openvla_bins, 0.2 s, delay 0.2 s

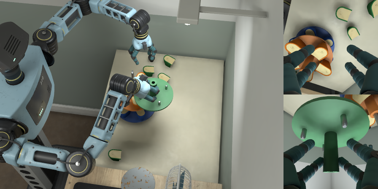R 35 -22 1453, 47 6 88, -70 -58 42, 55, tips 19 -36 131, 19 36 131, -19 20 129, -19 -19 129. L 7 -172 1661, 7 62 78, 94 -31 16, 56, tips 19 36 131, 19 -36 131, -19 -36 131, -19 36 131. Base. Camera 1537, -4 -54 -84

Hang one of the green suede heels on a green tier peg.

107 108 148 127 112 103 126 128 128 128 128 128 128 128 128 128 128 128 128 134 133 164 127 88 75 128 128 128 128 128 128 128 128 128 128 128 128 128 128 128 128
